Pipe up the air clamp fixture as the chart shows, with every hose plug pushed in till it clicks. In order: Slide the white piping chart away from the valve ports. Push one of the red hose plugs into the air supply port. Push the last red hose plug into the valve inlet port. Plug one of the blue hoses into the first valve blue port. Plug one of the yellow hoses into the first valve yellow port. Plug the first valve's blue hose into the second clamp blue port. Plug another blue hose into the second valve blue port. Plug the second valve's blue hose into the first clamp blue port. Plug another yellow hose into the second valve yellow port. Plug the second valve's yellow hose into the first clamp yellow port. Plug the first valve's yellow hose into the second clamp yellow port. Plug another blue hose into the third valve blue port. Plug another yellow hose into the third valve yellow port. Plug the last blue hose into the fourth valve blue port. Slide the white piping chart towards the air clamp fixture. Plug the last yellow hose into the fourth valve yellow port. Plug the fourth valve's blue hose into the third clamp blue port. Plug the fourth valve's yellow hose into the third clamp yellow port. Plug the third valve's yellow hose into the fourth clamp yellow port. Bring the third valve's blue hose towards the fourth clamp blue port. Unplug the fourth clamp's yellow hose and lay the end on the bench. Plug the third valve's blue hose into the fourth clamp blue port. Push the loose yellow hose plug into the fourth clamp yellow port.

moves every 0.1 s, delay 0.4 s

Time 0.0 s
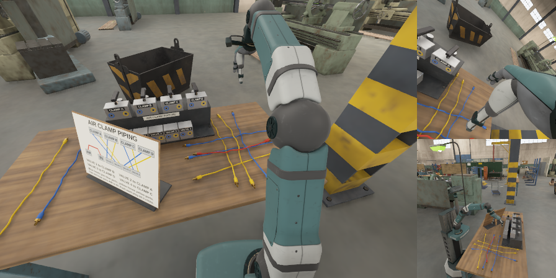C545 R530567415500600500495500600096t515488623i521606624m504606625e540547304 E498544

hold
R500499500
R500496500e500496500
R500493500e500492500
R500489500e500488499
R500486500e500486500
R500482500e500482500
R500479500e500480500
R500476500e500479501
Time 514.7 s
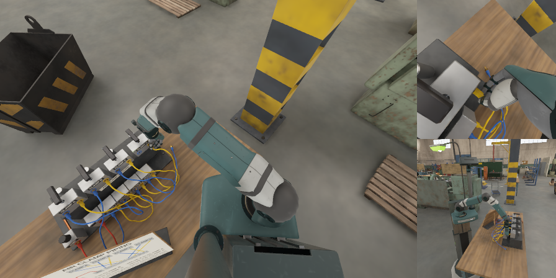C564 R420704337457580458556560557004t514537624i521559624m504554626e480581306 E503563

R488498510
R487498510501500501500
R488497509
hold
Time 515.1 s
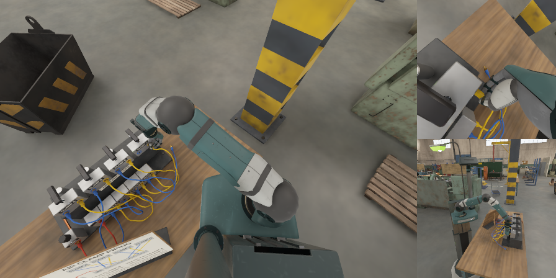C564 R419704338458580457557560556005t511537624i520559624m504555626e479583306 E503563

hold
R490497506
R489497506
hold
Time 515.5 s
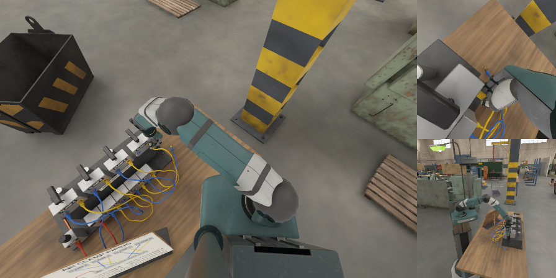C564 R418704339459580456557560556005t507538623i520559624m504556626e479584306 E503563

R490496506
R489496506
R489497505
R489498505
hold
R490498506
R491498507
hold
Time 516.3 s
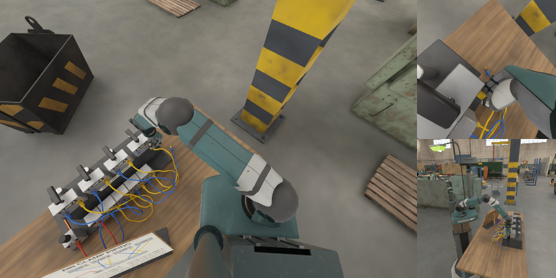C564 R418704338459580456557560556005t506538623i520559624m504556626e478584306 E503563

R490497506
hold
hold
R490497507
hold
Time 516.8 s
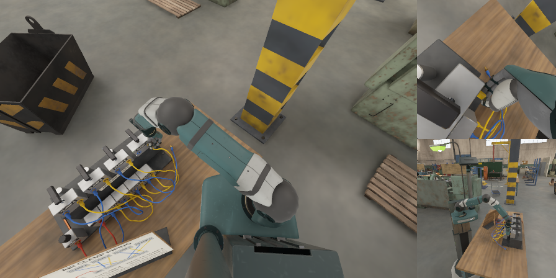C564 R418704339459580456557560556005t506538623i520559624m504556626e478584306 E503563

R490496507
hold
R489496507
R489496506
R489498506
R489499506
R490499507
R491498508
R490498507
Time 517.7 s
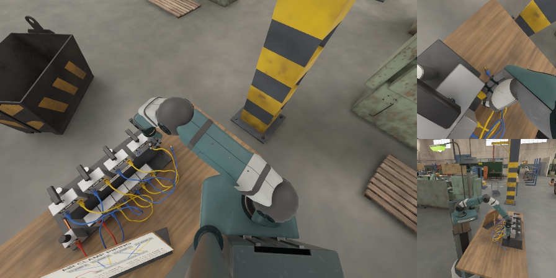C564 R418703339459580456557560556005t506538623i520560625m504556627e478584306 E503563

R490497506
hold
hold
hold
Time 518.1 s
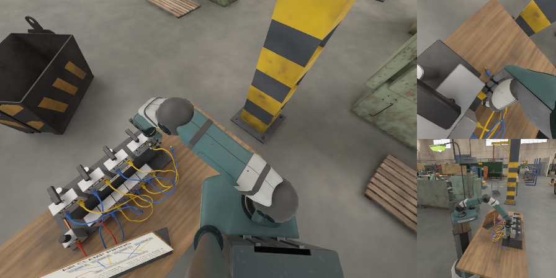C564 R418704339459580456557560556005t505538623i520559624m504556627e479584307 E503563

R490497506
R490496507
R490495507
R489495506
R488496504
R488498505
R489500506
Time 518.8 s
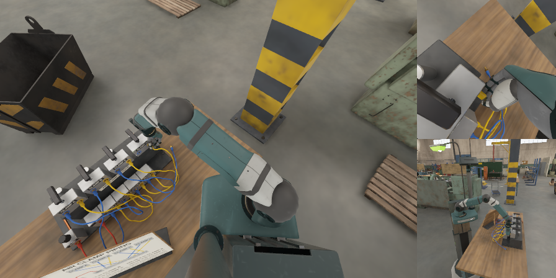C564 R418703339459580456557560556005t506538623i520560625m504557627e479584306 E503563

hold
R491499507
R491498507
R490497506
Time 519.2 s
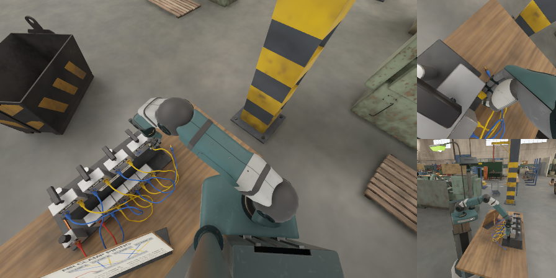C564 R418704339459580456557560556005t505539622i520560625m504557627e478584306 E503563

hold
R490497506
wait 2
R495499503t511518494i500488496m501489495
R498500500t511506498i500495498m500497497
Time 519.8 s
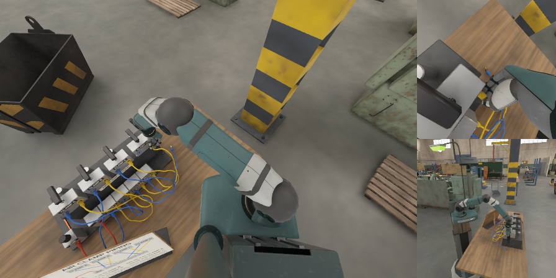C564 R418704339459580456557560556005t505539622i520560625m504557627e478584306 E503563

R499500499t510493501i500504500m500507499
Rt509489502i500507501m500510499
R498499501501500501500t509488502i500507501m500511499
R500500501501500502500i501505501m500506500
R504500498502500502500t501497500i500501500m500502500
R508500495501500502500t499500500m500499500
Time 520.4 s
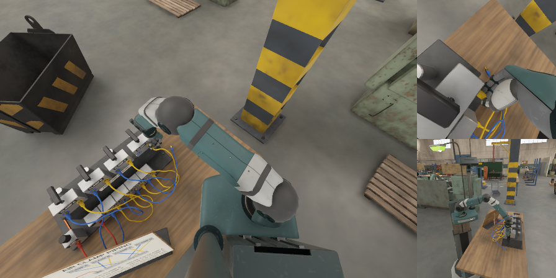C564 R419704338458580457557560556011t510535623i521562625m504560626e480582305 E503563

R507501496501500501500
hold
hold
hold
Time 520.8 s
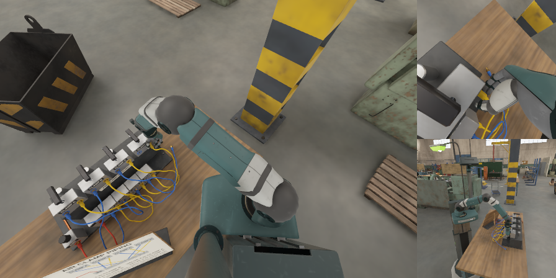C564 R420704337456580459555561557027t516526624i521568626m504568625e481580305 E503563

R499499501499500498500
R497499503498500497500
R497500503498500497500
R499500502
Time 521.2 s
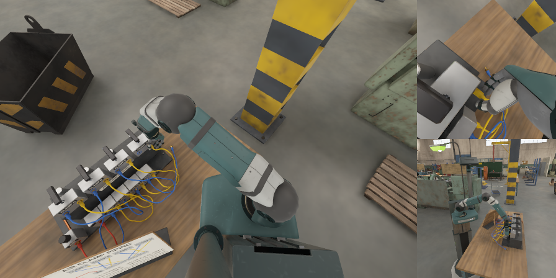C564 R421704337455579459555561558025t515527624i521567625m504567625e481580305 E503563

hold
hold
Rt500505500i500495500m500495500
hold
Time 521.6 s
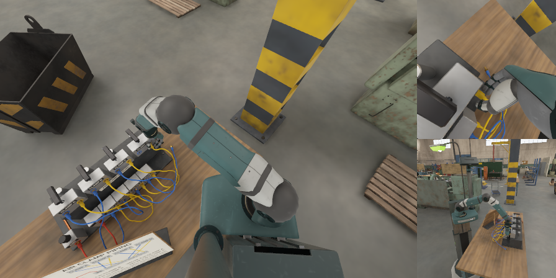C564 R420704338458580457557560556025t515527624i521567625m504567625e480582305 E503563

Rt500505500i500495500m500495500
Rt500505500i500494500m500495500
Rt500504500i500494500m500495500
Rt500500499i500494500m500495500
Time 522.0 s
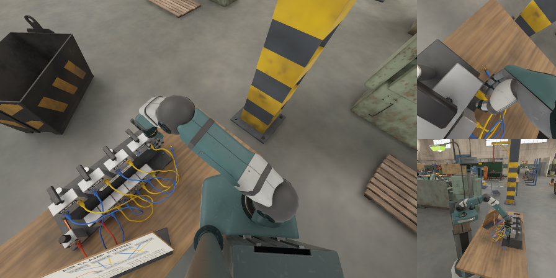C564 R420704338458580457557560556021t515529624i521565626m504565625e480582306 E503563

Rt500499500i500499500m500495500
Ri500500499m500495500
Rm500497500
Rt501510497i500490497m500497498
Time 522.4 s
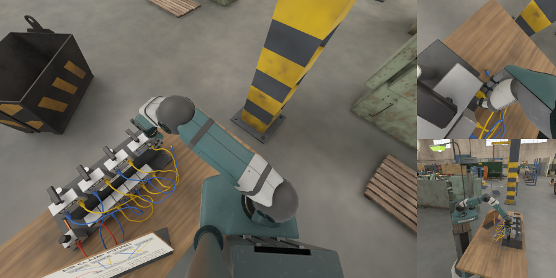C564 R420704338458580457557560556012t515532625i521560626m504558625e480582306 E503563

R499500499t502518494i499484496m500495497
Rt502521492i499483494m500494496
Rt502521493i499483494m500493497
Rt502523491i499481492m501492496
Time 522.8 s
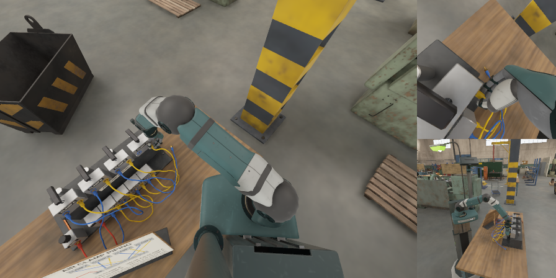C564 R420704338458580457557560556010t515532625i521559625m504555626e480582306 E503563

hold
Rt502524491
hold
hold
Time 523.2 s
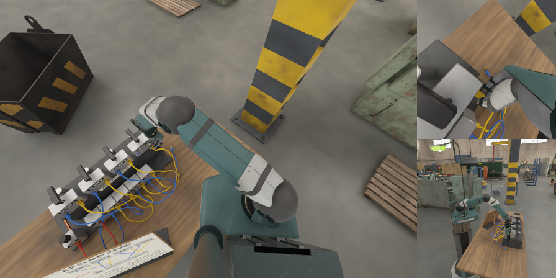C564 R420704338458580457557560556008t515533624i522558626m504554625e480582306 E503563

R500500498
R501500497
R502500497
R502500496
R502500496
R503500497
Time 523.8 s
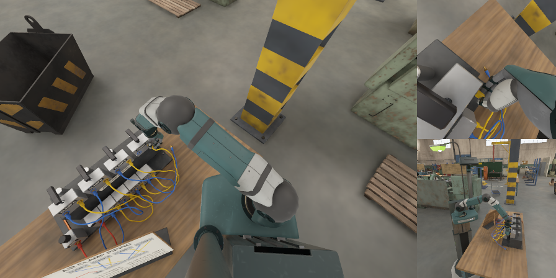C564 R420704338458580457557560556007t516534624i523558626m505555625e480582305 E503563

hold
hold
hold
R503500496
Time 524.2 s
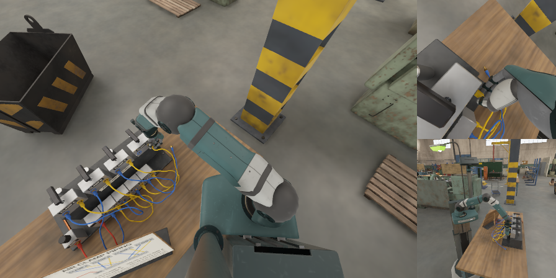C564 R421704337458580457557560556007t517534624i523558626m505554625e481581305 E503563

R504500495
hold
hold
hold
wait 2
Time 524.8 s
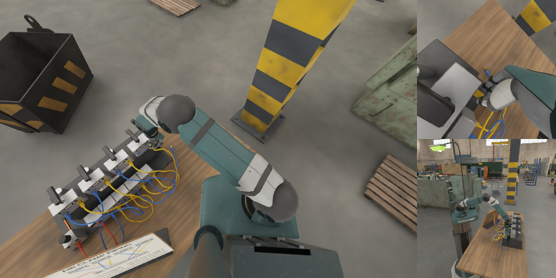C564 R421704337457580457557560556007t518534624i523558626m505554625e481581305 E503563

Rt501531486i496476489m500491495
Rt502532485i496475488m500490495
Rt502533485
Ri496474488
R505501495
R506501494
R507501494i496473488m501489495
R507501493
R507501493
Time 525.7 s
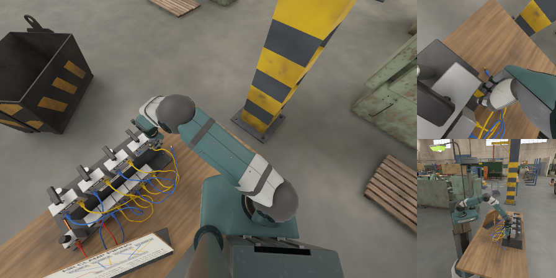C564 R421703337457580458557560556006t518535624i523558626m504553625e481580305 E503563

Rt501534484i495472487m500489494
R505500495
hold
hold
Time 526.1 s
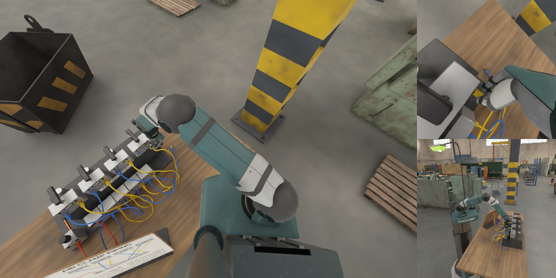C564 R422703336457580458556560556006t518535624i524558627m505553625e481580304 E503563

hold
Rt503532486i496474488
Rt502525490i496478491m501491496
hold
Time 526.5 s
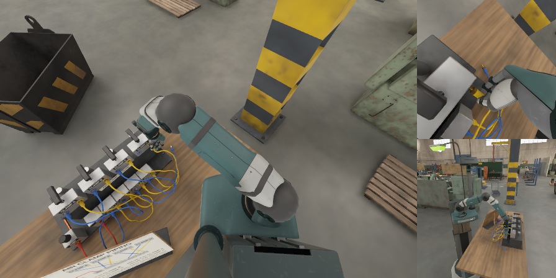C564 R423704335458580457557560556005t516535624i523557627m504553625e481579305 E503563

hold
Rt503526490i493481492
hold
hold
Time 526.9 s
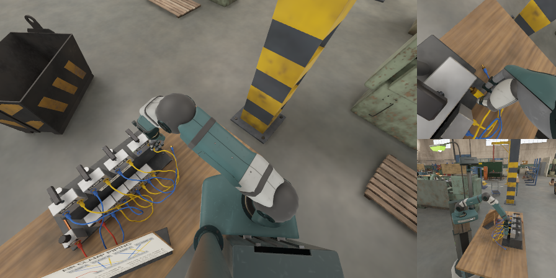C564 R423704335458580457557560556006t516534624i525556627m504553626e481579305 E503563

Ri495493496
Ri495492496m500493496
Rt504515493i495491496m500492496
Rt505516493i497489495
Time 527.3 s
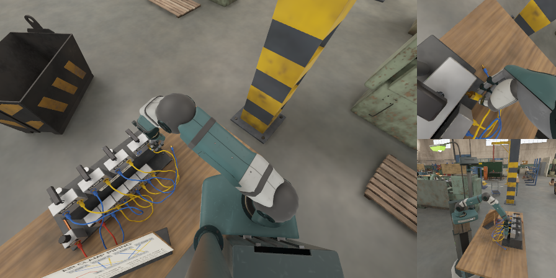C564 R423704335458580457557560556000t514546621i525544623m505550625e481579305 E503563

Rt505518492i497487494
Rt505518491i497488493m500490495
Rt506517492m500490495
Rt504510496i500494497m500493497
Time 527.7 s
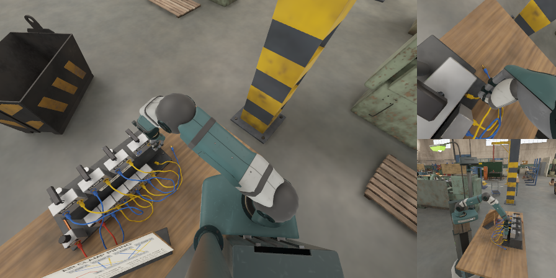C564 R423704335458580457557560556000t513546621i523545624m505551625e481579305 E503563

Rt504502499i502499500m500497499
Rt502494501i502505502m500499500
R501500499501498501500t501492501i501505502m500501500
R503501498502492503500t501486502i502512503m499509501
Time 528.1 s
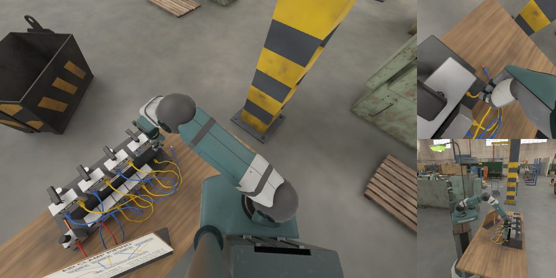C564 R423704335458580457557560556000t511547621i520544623m504551625e481579305 E503563

R505501497505485506500t501479502i502522503m499516501
R506501495508477508500t501479502i501520501m500518500
R507501493510472509500i499519500m501517500
R508501493512470509500i498510498m501510499
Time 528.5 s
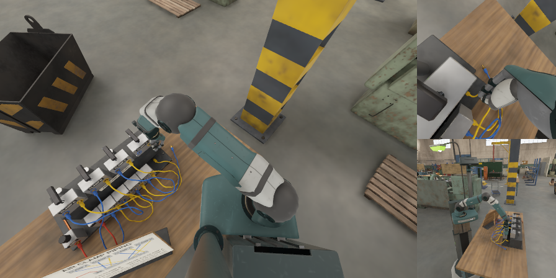C564 R423704335458580457555560558000t512542621i523549625m504552626e481579305 E503563

R508501493514470508500t501497500i498505499
R508502492515470507500t501499500
R506503492516471506500
R502507493517471505500t501501501i499499500
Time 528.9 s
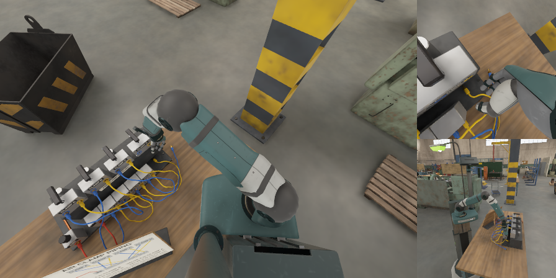C564 R426704333465581453524557579037t513520624i523572627m503572626e483574304 E503563

R499511494518471504500m500499500
R496514495519472503500
R495516495519473503500
R495518494521473503500
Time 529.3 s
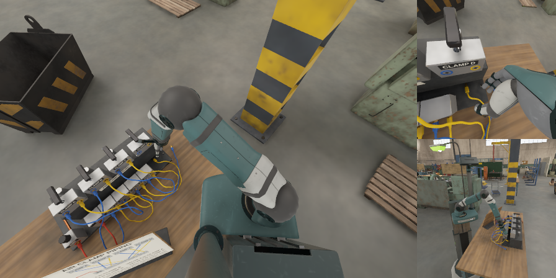C564 R429706330476588458482538591042t514518624i522575626m504575626e484572303 E503563

R496522495519476502500
R497529496514483501500
R498533498509490501500
R500528499
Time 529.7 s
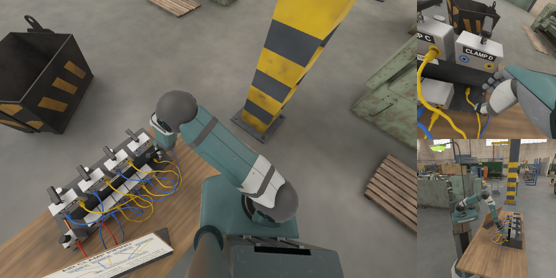C564 R428712329485596476444512582040t515520625i521574626m504574626e480578303 E503563

R500518499
hold
R500502500
hold
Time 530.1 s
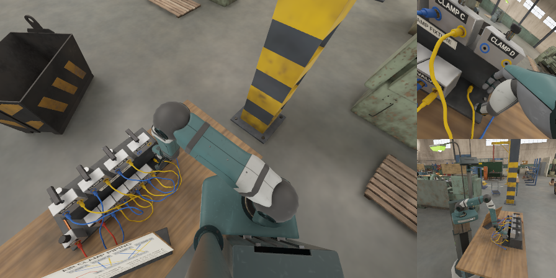C564 R427724328488599491427497568039t515520625i521574626m504574626e476589304 E503563

hold
R503504497498506506500
R505509495496511512500
R505514494496511512500
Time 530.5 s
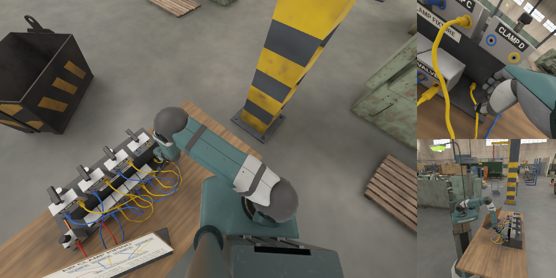C564 R427727328487599491427497568039t515520625i521574626m504574626e475592304 E503563

R502515496497508510500
R499513497498504506500
R498510498
R498505499
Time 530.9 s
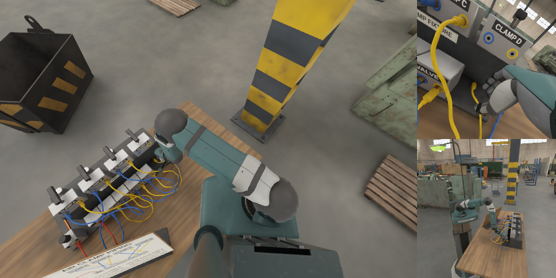C564 R428730327476596489435492575039t515520625i521574626m504574626e474596305 E503563

hold
R500500500
hold
Rt500506500i500494500m500494500
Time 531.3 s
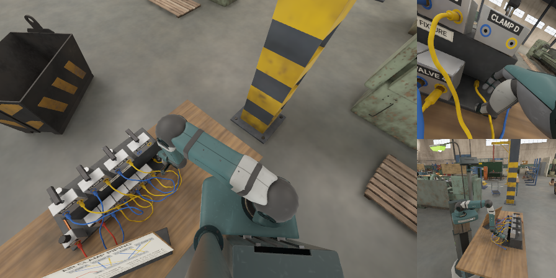C564 R427735325469594488439490579039t515520625i521574626m504574626e474602305 E503563

hold
Ri500493500m500494500
Rt500505500i500493500m500494500
Rt500505500i500493500m500494500
Rt500505500i500493500m500494500
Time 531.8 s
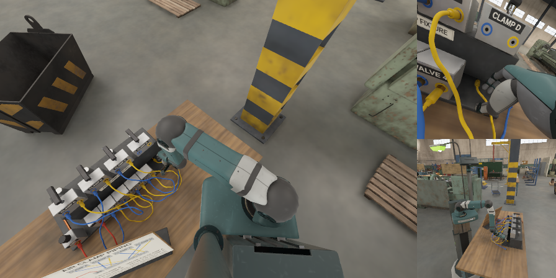C564 R427735325469594488439490579031t515523625i521570626m504570626e473602305 E503563

Rt500505500i500493500m500494500
Rt500506500i500493500m500494500
Rt500506500i500493500m500494500
Rt500506499i500492499m500494499
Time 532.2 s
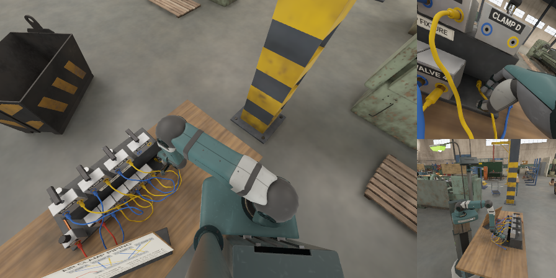C564 R427735325469594488439490579017t515530625i521561626m504562626e473602305 E503563

Rt500506499m500494499
Rt500505500m500495500
Rt500504500i500499500
Rt500504500
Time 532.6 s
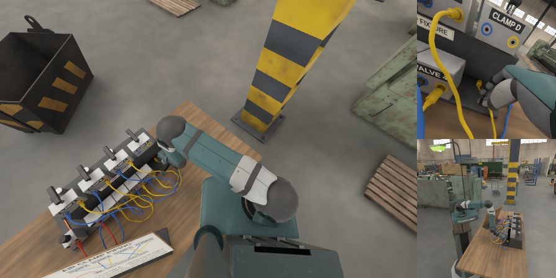C564 R427735325469594488439490579004t515535625i521554626m504556626e473602305 E503563

Rt500503499i500497499m500498499
Rt501508497i499494497m501497498
Rt501513495i499491496m501496498
Rt501506498i499496498m500499499
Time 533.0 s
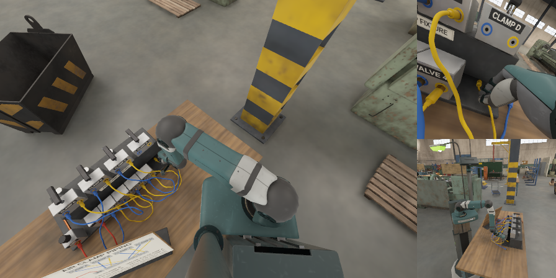C564 R427735325469594488439490579000t515540625i521552626m504551626e473602305 E503563

Rt501503499i500497499m499500500
hold
Rt501497500i500503500m500505501
Rt500487501i501514502m500511501
Rt500481501i500515500m501520501
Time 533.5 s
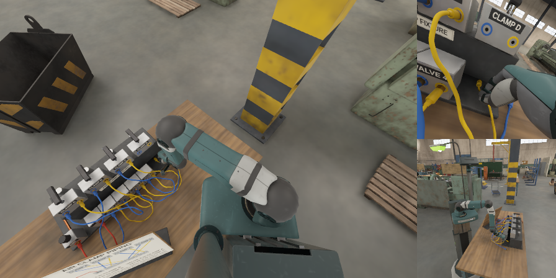C564 R427735325469594488439490579000t515542624i521551625m504549624e473602305 E503563

Rt500483500i500518499m500519500
Ri499511499
Ri500507500m500505500
hold
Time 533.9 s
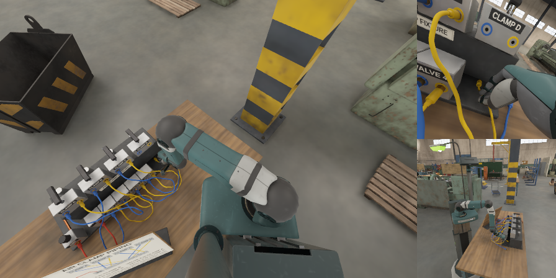C564 R427735325469594488439490579021t515528625i522563626m504564625e473602305 E503563

hold
hold
hold
R499504501500499499500
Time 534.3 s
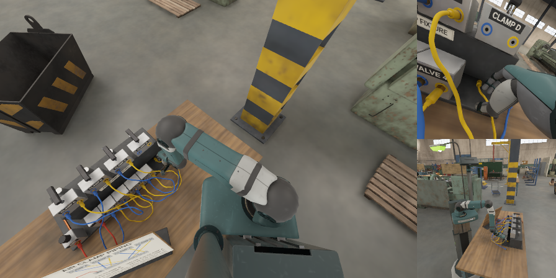C564 R427735325469594488439490579036t515521624i521572625m504572625e473602305 E503563

R497508503501498497500
R497510503501497496500
R498509503501497497500
R499505502
hold
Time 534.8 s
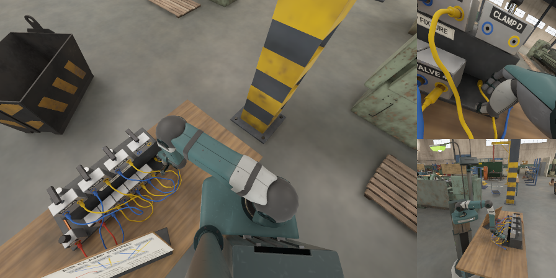C564 R426737326471595488438491578036t515521624i521572626m504572625e473603305 E503563

R500500500500500500500
hold
Rt500505500i500495500m500495500
hold
